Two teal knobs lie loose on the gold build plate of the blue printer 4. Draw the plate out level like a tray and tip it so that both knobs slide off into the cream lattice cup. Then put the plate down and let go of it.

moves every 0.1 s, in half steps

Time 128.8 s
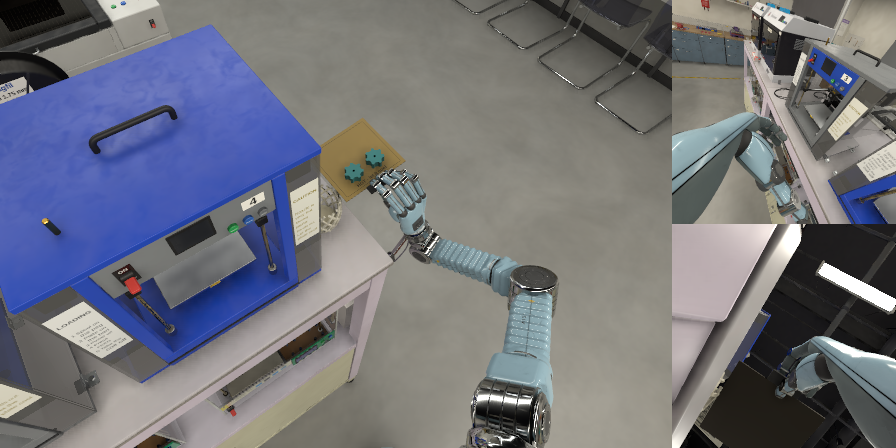C559 R527697395429476566500406465000t515583625i524599627m506599627r488598622l472598606e606709336 L446643230497561580587462532108t516477626i525345627m507345627r489344622l472344603e491637141

R495502496502500496500
R494502495504500495500
R492502494505502494500
R492504494503502493500
R493500492503502495500
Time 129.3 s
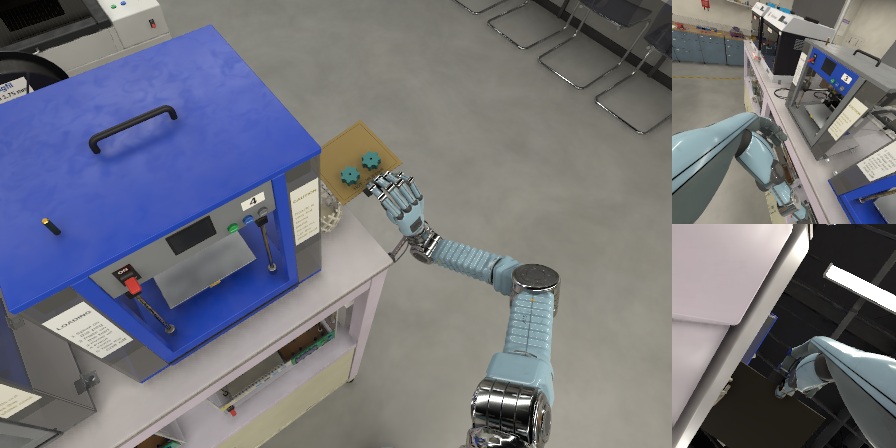C559 R525698394429478567494407463000t515583625i524599627m506599627r488598622l472598606e607708336 L446643230497561580587462532108t516477626i525345627m507345627r489344622l472344603e491637141

R494496493504500495500
R497494496504500495500
R498494499504500495500
R498492499504500495500
R499494497504500495500
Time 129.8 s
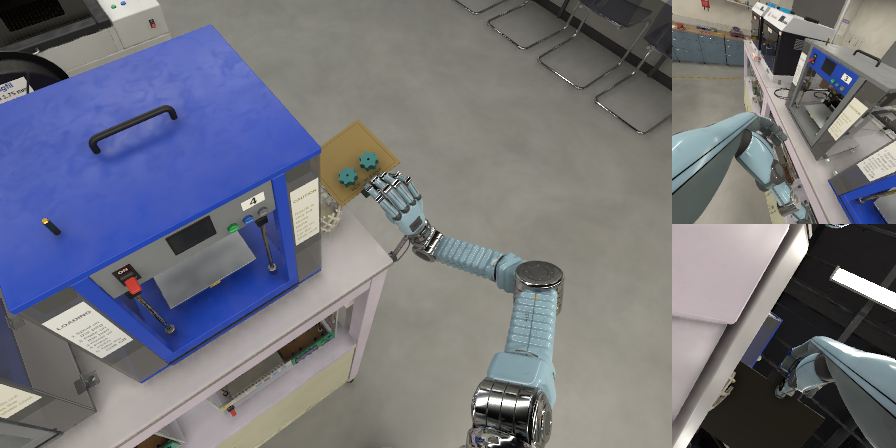C559 R524697394428479566489409460000t515583625i524599627m506599627r488598622l472598606e608705337 L446643230497561580587462532108t516477626i525345627m507345627r489344622l472344603e491637141

R501494498504500497500
R501494498504500497500
R501494498504500495500
R499494497506500496500
R499494497506500496500t501513494m500494498r500495497
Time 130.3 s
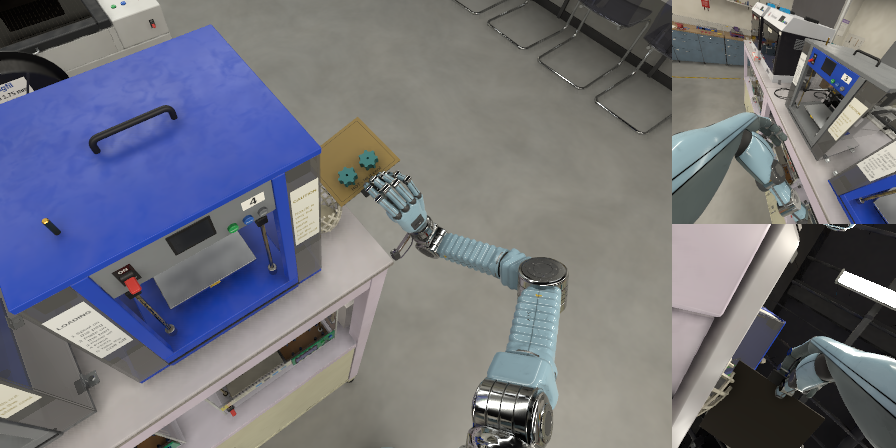C559 R524696393427480566486411457000t515583625i524599627m506599627r488598622l472598606e609703337 L446643230497561580587462532108t516477626i525345627m507345627r489344622l472344603e491637141

R499494497504500495500
R499494497504500495500
R501494498504500497500
R500494500504500497500
R498494499504500495500
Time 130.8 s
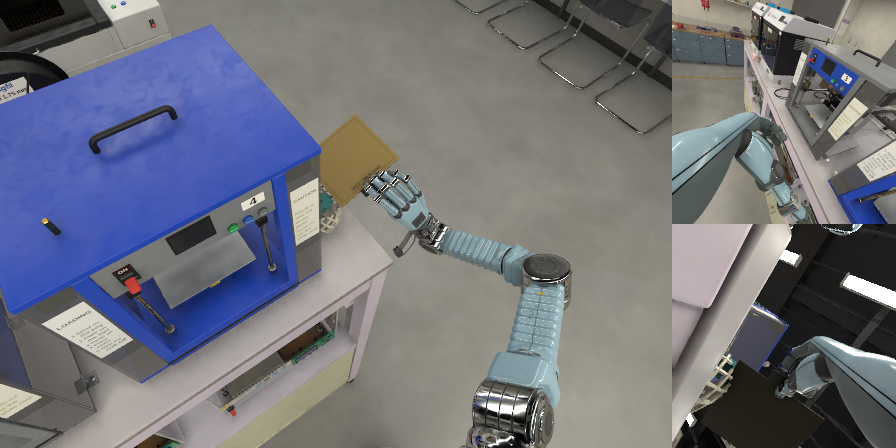C559 R524695393426481565482413454000t515582625i524599627m506598627r488597621l472598606e609700338 L446643230497561580587462532108t516477626i525345627m507345627r489344622l472344603e491637141

hold
R501498498
hold
hold
hold
